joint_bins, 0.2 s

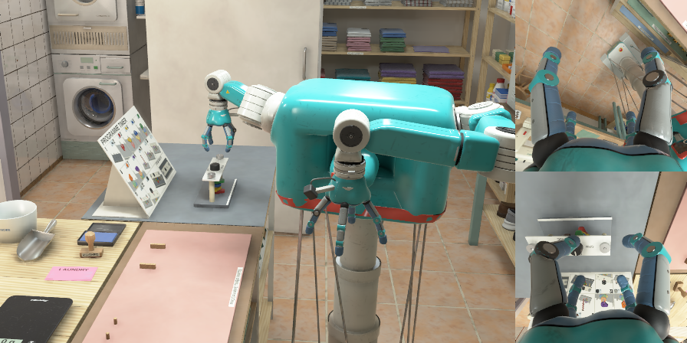R joints -66 1 99 103 -115 114 117, -344 -522 218, -1 0 -100, 82 -57 -1, 79, tips 0 -46 123, 46 0 123, 0 46 123, -47 0 123. L joints 93 29 -66 92 -83 97 -8, 418 24 329, 0 0 -100, 0 -100 0, 126, tips 0 73 123, 73 0 123, 0 -73 123, -73 0 123. Torso joints 586. Base. Camera 1580 193 902, -89 -27 -35, -29 96 0

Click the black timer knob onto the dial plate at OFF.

done
